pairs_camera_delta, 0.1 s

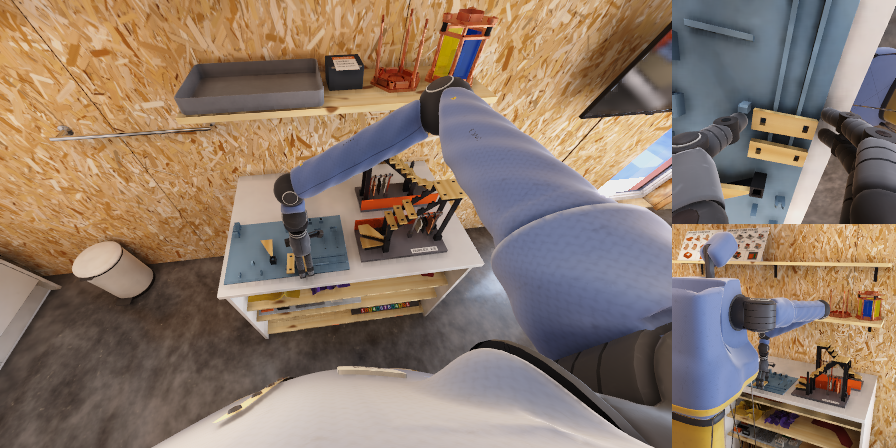R -126 141 924, -1 62 78, 27 76 -60, 97, tips 0 -60 177, 15 59 178, -15 59 178. Head -9 52. Camera 843, 0 -62 -79

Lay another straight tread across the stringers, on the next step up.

position x=+0 y=+0 z=+0 grip=-10 thumb thumb_x=+0 thumb_y=+8 thumb_z=+0 index index_x=+0 index_y=+0 index_z=+0 middle middle_x=+0 middle_y=-16 middle_z=+0 | head pan=+0.1 tilt=+0.0
